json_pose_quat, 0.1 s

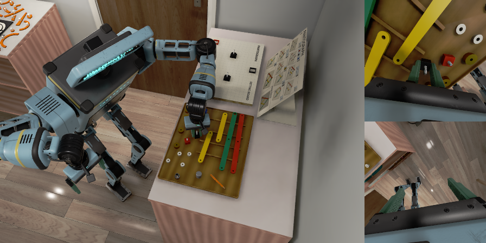R 394 -338 236, 0 0 -100, 0 -100 0, 110. L 504 162 28, -1 0 -100, -69 -72 1, 24. Base. Camera 994 -493 1239, -39 45 -80, 78 62 -4
{"right": {"position": [0.394, -0.338, 0.236], "rotation": [0.000, -1.000, 0.000, 0.000], "gripper": 0.110}, "left": {"position": [0.504, 0.162, 0.028], "rotation": [0.002, 0.928, -0.372, -0.002], "gripper": 0.024}, "base": [0.000, 0.000, 0.000]}

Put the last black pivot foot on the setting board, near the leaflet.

{"left": {"position": [0.504, 0.162, 0.041], "rotation": [0.002, 0.930, -0.368, -0.002], "gripper": 0.018}}
